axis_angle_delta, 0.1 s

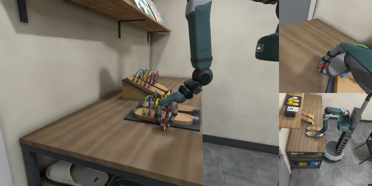R 431 239 26, -1 29 -96, 99 16 3, 4, tips 15 37 124, 24 55 126, 6 57 125. Base. Camera 219 822 307, 48 -84 -25, -87 -50 1

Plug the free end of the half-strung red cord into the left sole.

position: 0.0 -0.2 0.8; rotation: -0.40 -0.56 0.73 2.1; gripper: 0.0; thumb: 0.2 1.5 -0.6; index: -0.2 -0.8 -0.3; middle: 0.0 -0.8 -0.4
base: 0.0 0.0 0.0
